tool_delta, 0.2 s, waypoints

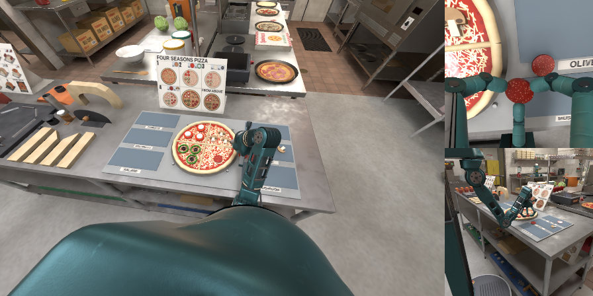R 94 583 367, 3 99 12, 72 7 -69, 36, tips 0 -27 136, 23 13 136, -23 13 136. Base. Head 25 55. Camera 650, 0 82 57, 100 0 0

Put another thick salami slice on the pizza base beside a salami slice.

R486455506500495484485t500503499i496498498m504498498 B500500500
